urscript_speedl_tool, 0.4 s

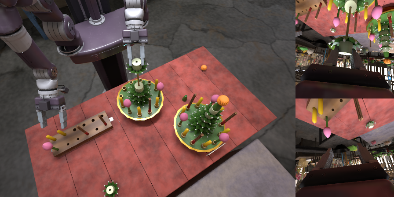R -400 623 203, -2 68 -74, 100 0 -3, 76. L -48 485 421, 3 68 -73, 100 -1 3, 38. Base. Camera 1662, 0 89 47, 100 0 0

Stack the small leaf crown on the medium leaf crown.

speedl(in_tool([0.000, -0.001, -0.001, 0.00, 0.00, 0.00]), a=5) # right
rq_move(50) # right
speedl(in_tool([0.110, -0.002, 0.105, -0.07, 0.00, -0.07]), a=5) # left
rq_move(179) # left
set_base([0.000, 0.000, 0.000])
